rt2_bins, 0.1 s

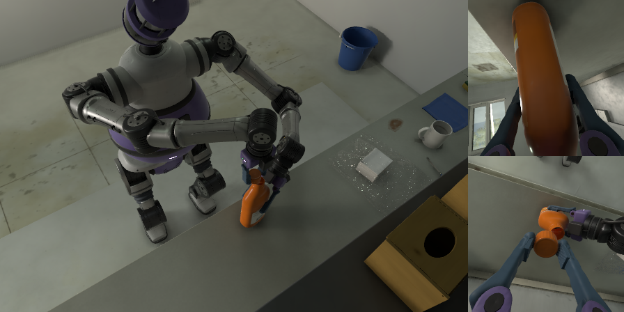R 566 46 311, -1 0 -100, -1 100 0, 37. L 564 71 116, 18 -74 -64, 97 24 -1, 60. Camera 969 -340 1168, -46 35 -81, 56 83 4

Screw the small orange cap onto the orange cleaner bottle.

0 128 133 128 128 128 135 183 128 128 127 128 128 128 126
